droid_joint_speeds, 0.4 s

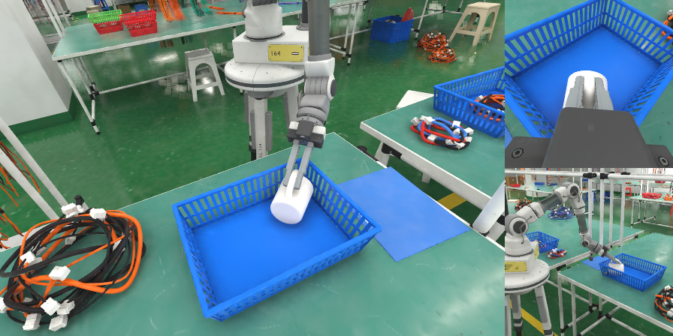R joints -35 61 0 107 48 -47 -13, 578 234 104, 83 -8 -56, -8 -100 3, 14. Torso joints 366. Camera 1003 325 510, -71 -31 -64, -33 94 -8

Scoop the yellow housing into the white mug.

[-0.07, 0.02, 0.00, -0.07, 0.30, 0.00, -0.10, 1.00, 0.000]
